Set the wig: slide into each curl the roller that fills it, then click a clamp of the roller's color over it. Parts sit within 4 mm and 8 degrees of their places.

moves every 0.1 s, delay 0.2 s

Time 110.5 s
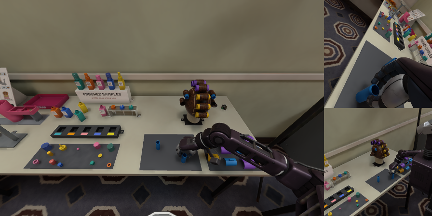C542 R527627314500600500403500526018t512523604i520554605m505553606r492534555l482533550e602588270 E500542

Rt501511497i499498499m500495498r500500498l501500498
Rt501513497i499498499m500494498
R499498499t501509498m500496499r500500497
R499490499t501509498i499495498m499495498l500500498
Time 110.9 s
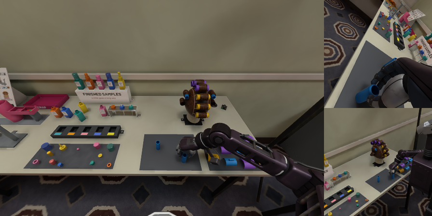C542 R527627314500600500403500526016t513524604i520553605m506553605r492534554l482533549e602588270 E500542

R499482500r500500498
R500479505505497497500t500509498r500500498l500500498
R502481509511493495500r500500498l500500498
R502486512514490493500
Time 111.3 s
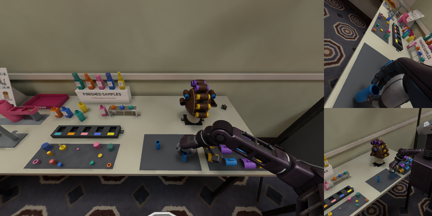C542 R527622314500600501403500526016t513524604i520553605m505552605r492534552l482533547e602587271 E500542

R503492512514490492500r500500498l500501498
R502495513514490492500
R502497513515490491500
R501497513515490491500i500496499r499501499l500501499
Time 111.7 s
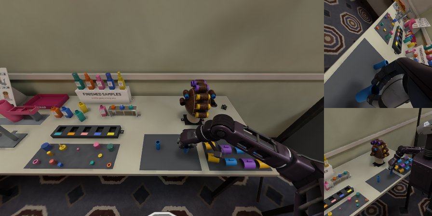C542 R529617321510597523401507512016t513524604i520553605m505552605r492534549l482534544e601584274 E500542

R501498513515490491500
R501498514514490491500
R501498514514490491500
R501498513514490491500t499509498r500501499l500500499
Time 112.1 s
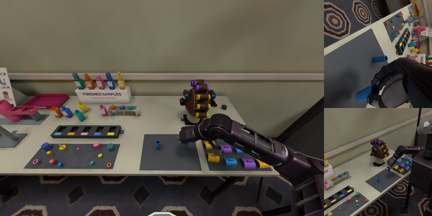C542 R530616327517588545402519500016t513524604i520553605m505552605r491534548l482535543e600584276 E500542

R500497513515490490500
R500497513514490490500
R500497512514490490500
R500497512514491490500
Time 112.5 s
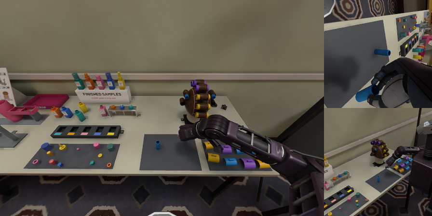C542 R530615334520574564406533491016t512524604i520553605m505552605r491535547l481535543e599584278 E500542

R499496512514491489500
R499495512513491489500t500510497r500501500
R499496512513491489500i499495499
R499495512514491489500t500511497m500495498
